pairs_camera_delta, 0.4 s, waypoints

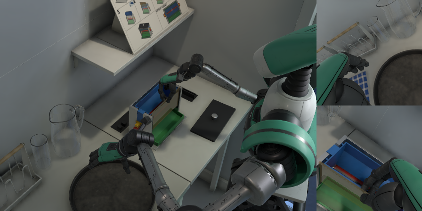R 34 -28 1737, -8 83 55, -87 -32 36, 0, tips 16 37 125, 23 52 125, 6 51 123, -10 43 56, -22 42 50. L -157 201 1390, -6 72 69, 94 27 -20, 96, tips 15 12 123, 21 -106 124, 4 -106 125, -13 -107 122, -28 -104 102. Base. Camera 1360, 6 -72 -69

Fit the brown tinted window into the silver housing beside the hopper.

R: position x=+0 y=+0 z=-1 grip=+3 thumb thumb_x=+0 thumb_y=-2 thumb_z=+0 index index_x=+0 index_y=+2 index_z=+0 middle middle_x=+0 middle_y=+3 middle_z=+0 ring ring_x=+0 ring_y=+0 ring_z=+0 little little_x=+0 little_y=-1 little_z=+1 | L: position x=+0 y=+0 z=+0 | base forward=+0 left=+0 turn_left=+0.0
